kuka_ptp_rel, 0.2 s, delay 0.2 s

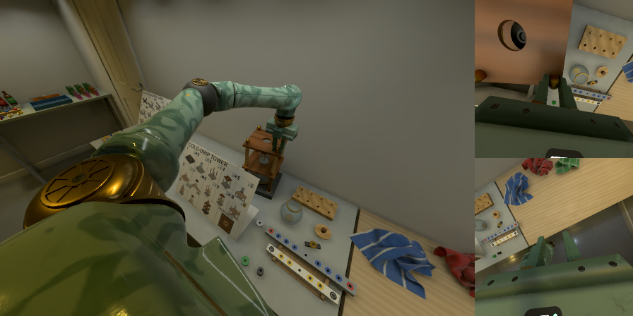R joints 62 91 -24 129 141 -123 83, 335 -396 502, 38 0 -92, 0 -100 0, 34. L joints 99 47 -105 71 127 -98 67, 544 369 307, 0 0 -100, 25 -97 0, 19. Torso joints 457. Base. Head 51 40. Camera 85 66 703, 48 59 -65, 78 -63 0

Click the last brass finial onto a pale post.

R: PTP_REL {A1 0.05, A2 -0.71, A3 0.18, A4 -0.13, A5 0.30, A6 -1.00, A7 0.84}
L: PTP_REL {A1 -0.70, A2 -0.23, A3 0.11, A4 -0.56, A5 -0.40, A6 0.61, A7 -0.55}
L: GRIP(0.0)
